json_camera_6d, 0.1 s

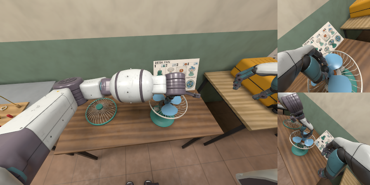R 487 -9 447, -1 64 77, -55 -65 53, 54, tips 21 21 153, 34 95 155, 9 95 154. L 190 27 627, 0 63 78, -26 75 -61, 22, tips 21 -36 153, 34 -80 155, 9 -77 154. Camera 760, 0 -64 -77
{"right": {"position": [0.487, -0.009, 0.447], "rotation": [-0.834, 0.420, -0.358, -0.551, -0.646, 0.528], "gripper": 0.054, "thumb": [0.021, 0.021, 0.153], "index": [0.034, 0.095, 0.155], "middle": [0.009, 0.095, 0.154]}, "left": {"position": [0.190, 0.027, 0.627], "rotation": [0.965, 0.201, -0.167, -0.262, 0.750, -0.607], "gripper": 0.022, "thumb": [0.021, -0.036, 0.153], "index": [0.034, -0.080, 0.155], "middle": [0.009, -0.077, 0.154]}}

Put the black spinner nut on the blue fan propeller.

{"right": {"position": [0.487, -0.009, 0.447], "rotation": [-0.834, 0.420, -0.358, -0.552, -0.646, 0.527], "gripper": 0.054, "thumb": [0.021, 0.021, 0.153], "index": [0.034, 0.094, 0.155], "middle": [0.009, 0.095, 0.154]}, "left": {"position": [0.190, 0.027, 0.627], "rotation": [0.921, 0.299, -0.248, -0.389, 0.716, -0.579], "gripper": 0.007, "thumb": [0.022, -0.050, 0.150], "index": [0.033, -0.071, 0.153], "middle": [0.009, -0.072, 0.152]}}
